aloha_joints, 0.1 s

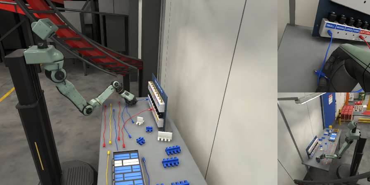R joints -32 22 97 -29 -89 67, 659 263 1, 18 23 -96, 80 -60 0, 13, tips 22 33 129, 23 78 130, 7 53 90, -13 48 80. Torso joints 590. Base. Camera 387 -1327 885, 19 88 -43, 98 -21 1
[-0.560, 0.388, 1.689, -0.501, -1.560, 1.173, 0.11, 0.022, 0.033, 0.129, 0.023, 0.078, 0.130, 0.007, 0.053, 0.090, -0.013, 0.048, 0.080, 0.590, 0.000, 0.000, 0.000]

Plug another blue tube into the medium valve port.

[-0.562, 0.386, 1.692, -0.502, -1.562, 1.173, 0.11, 0.022, 0.034, 0.130, 0.023, 0.077, 0.130, 0.007, 0.053, 0.090, -0.013, 0.048, 0.079, 0.590, 0.000, 0.000, 0.000]
